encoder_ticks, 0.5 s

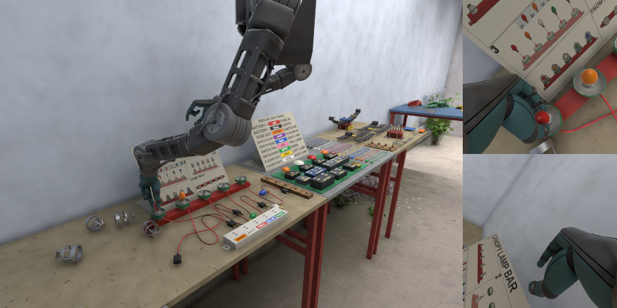R joints -59 23 7 134 -4 -2 22, 319 -273 327, 57 10 -81, 80 15 58, 16, tips 15 25 125, 15 69 126, 7 44 74, -10 40 66. L joints 20 14 -50 68 32 -58 -23, 437 71 83, -18 30 -94, -48 80 35, 18, tips 15 -31 124, 24 -65 125, 5 -63 125, -10 -42 56. Torso joints 670. Base. Camera 189 993 588, -4 -95 -32, -100 5 -2
1371,2305,2131,3578,2007,2021,2294,16,15,25,125,15,69,126,7,44,74,-10,40,66,2279,2204,1479,2827,2411,1391,1792,18,15,-31,124,24,-65,125,5,-63,125,-10,-42,56,670,0,0,2048

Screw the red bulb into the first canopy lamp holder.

1370,2304,2131,3578,2006,2022,2294,16,15,24,124,15,68,125,7,44,74,-10,40,66,2399,2193,1337,2725,2663,1292,1077,4,16,-46,119,23,-56,123,6,-54,121,-10,-43,56,670,0,0,2048
